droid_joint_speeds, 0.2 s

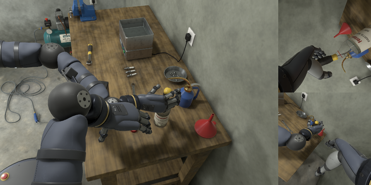R joints 102 61 -75 120 -104 90 -122, 495 -237 298, 0 0 -100, 100 0 0, 96, tips 15 -12 123, 21 106 124, 4 106 125, -13 107 122, -28 104 102. L joints 79 -7 -93 63 -7 -65 6, 725 -112 212, 85 51 -8, -51 86 3, 62, tips 15 -8 125, 21 -86 126, 4 -83 126, -13 -83 122, -29 -87 110. Torso joints 599. Camera 388 -506 791, 32 57 -76, 90 -44 4

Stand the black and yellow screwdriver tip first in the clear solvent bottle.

[0.00, 0.00, 0.00, 0.00, 0.00, 0.00, 0.00, 0.00, 0.000, 0.000, 0.000, 0.000, 0.000, 0.000, 0.000, 0.000, 0.000, 0.000, 0.000, 0.000, 0.000, 0.000, 0.000, 0.00, 0.00, 0.00, 0.00, 0.00, 0.00, 0.00, 0.09, 0.000, 0.014, -0.004, 0.000, -0.020, 0.001, 0.000, -0.030, -0.004, 0.000, -0.026, 0.002, 0.000, -0.034, -0.017, 0.000]
